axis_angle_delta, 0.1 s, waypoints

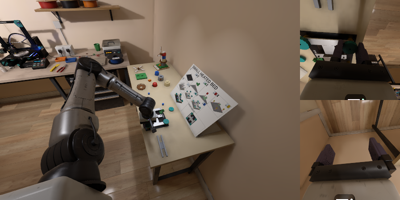R 351 -121 937, 0 0 -100, -1 100 0, 94. L 290 466 846, 0 0 -100, -99 16 0, 37. Base. Head 73 45. Camera 184 78 1461, 21 68 -70, 96 -29 0

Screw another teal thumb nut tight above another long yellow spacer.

right position: 0.0 0.0 0.0; rotation: 0.23 0.17 -0.96 0.5
left position: 0.0 0.0 -0.6; rotation: 0.12 0.37 -0.92 0.3; gripper: 0.0
base: 0.0 0.0 0.0
head: -0.5 0.1
